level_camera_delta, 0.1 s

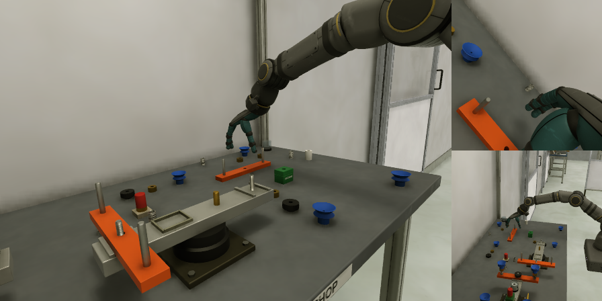R 34 165 712, 0 100 -1, -71 1 71, 80, tips 13 -7 104, 18 86 105, 3 85 105. Base. Camera 247, -1 23 97, 100 6 0

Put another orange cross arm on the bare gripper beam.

R509526522501509500501t500500501i500499500m500501499 B500500500
